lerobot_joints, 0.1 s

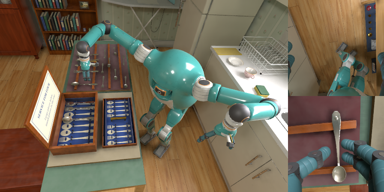R joints 142 111 -107 113 105 -90 -20, 419 -426 88, 0 1 -100, 68 74 0, 16, tips 0 -17 145, 12 16 147, -12 16 147. L joints 122 126 -68 120 -62 108 -28, 319 440 186, -1 0 -100, 57 -82 -1, 126, tips 0 75 145, 12 -74 147, -12 -74 147. Torso joints 365. Base. Camera 897 403 914, -56 -40 -73, -66 74 10
{"right_j1.pos": 141.6, "right_j2.pos": 111.2, "right_j3.pos": -107.2, "right_j4.pos": 112.7, "right_j5.pos": 105.3, "right_j6.pos": -90.3, "right_j7.pos": -19.5, "right_grip.pos": 13, "right_thumb_x.pos": 0.0, "right_thumb_y.pos": -17.1, "right_thumb_z.pos": 145.5, "right_index_x.pos": 11.5, "right_index_y.pos": 15.9, "right_index_z.pos": 146.8, "right_middle_x.pos": -11.5, "right_middle_y.pos": 16.1, "right_middle_z.pos": 147.1, "left_j1.pos": 121.6, "left_j2.pos": 125.6, "left_j3.pos": -67.6, "left_j4.pos": 119.6, "left_j5.pos": -62.2, "left_j6.pos": 107.9, "left_j7.pos": -28.2, "left_grip.pos": 100, "left_thumb_x.pos": 0.0, "left_thumb_y.pos": 75.1, "left_thumb_z.pos": 145.4, "left_index_x.pos": 11.5, "left_index_y.pos": -74.0, "left_index_z.pos": 146.6, "left_middle_x.pos": -11.5, "left_middle_y.pos": -74.0, "left_middle_z.pos": 146.6, "t1.pos": 365.3, "forward.pos": 0.0, "left.pos": 0.0, "turn_left.pos": 0.0}

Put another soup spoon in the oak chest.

{"right_j1.pos": 140.4, "right_j2.pos": 111.1, "right_j3.pos": -107.9, "right_j4.pos": 111.4, "right_j5.pos": 105.0, "right_j6.pos": -87.9, "right_j7.pos": -21.3, "right_grip.pos": 14, "right_thumb_x.pos": 0.0, "right_thumb_y.pos": -18.1, "right_thumb_z.pos": 145.5, "right_index_x.pos": 11.5, "right_index_y.pos": 16.9, "right_index_z.pos": 146.8, "right_middle_x.pos": -11.5, "right_middle_y.pos": 17.1, "right_middle_z.pos": 147.1, "left_j1.pos": 121.6, "left_j2.pos": 125.5, "left_j3.pos": -67.5, "left_j4.pos": 119.6, "left_j5.pos": -62.2, "left_j6.pos": 107.9, "left_j7.pos": -28.1, "left_grip.pos": 100, "left_thumb_x.pos": 0.0, "left_thumb_y.pos": 75.1, "left_thumb_z.pos": 145.4, "left_index_x.pos": 11.5, "left_index_y.pos": -74.0, "left_index_z.pos": 146.6, "left_middle_x.pos": -11.5, "left_middle_y.pos": -74.0, "left_middle_z.pos": 146.6, "t1.pos": 365.3, "forward.pos": 0.0, "left.pos": 0.0, "turn_left.pos": 0.0}
